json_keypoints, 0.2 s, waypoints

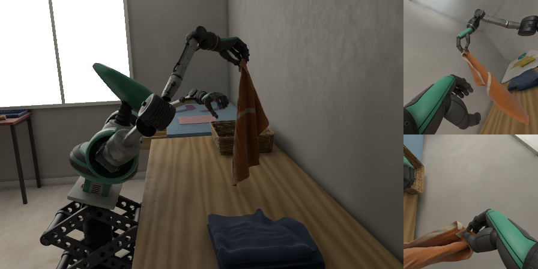R 608 -106 1301, 67 -3 -74, 50 76 42, 0, tips 21 46 121, 21 65 127, 4 57 125, -12 53 122, -27 56 109. L 541 127 1077, 35 -68 -65, -28 58 -76, 51, tips 15 -14 124, 21 -80 125, 4 -80 126, -12 -80 122, -28 -82 109. Base. Camera 340 -1576 1393, 7 97 -24, 100 -8 -4
{"right": {"points": [528.0, -103.3, 1390.0, 603.1, -113.9, 1296.4, 613.1, -98.7, 1304.9], "thumb": [21.1, 45.9, 121.2], "index": [21.3, 64.8, 126.6], "middle": [4.0, 57.2, 125.1], "ring": [-12.4, 53.4, 121.9], "little": [-27.4, 55.6, 109.3]}, "left": {"points": [499.0, 208.0, 1154.6, 530.9, 147.1, 1050.1, 550.9, 106.2, 1103.9], "thumb": [14.6, -14.4, 124.1], "index": [20.8, -79.7, 125.2], "middle": [3.5, -80.0, 125.7], "ring": [-12.5, -80.0, 121.8], "little": [-27.7, -81.9, 109.5]}, "base": [0.0, 0.0, 0.000]}

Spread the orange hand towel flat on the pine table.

{"right": {"points": [527.8, -103.2, 1390.2, 602.9, -113.9, 1296.7, 612.9, -98.7, 1305.1], "thumb": [19.2, 68.7, 108.9], "index": [20.0, 40.9, 117.7], "middle": [4.4, 50.4, 121.1], "ring": [-12.4, 54.2, 121.9]}, "left": {"points": [498.9, 208.1, 1154.6, 530.7, 147.2, 1050.1, 550.8, 106.1, 1104.1], "thumb": [14.0, -13.7, 124.3], "index": [20.7, -79.8, 125.1], "middle": [3.5, -80.1, 125.7], "ring": [-12.5, -80.0, 121.7], "little": [-27.8, -82.1, 109.4]}, "base": [-0.2, 0.0, 0.000]}
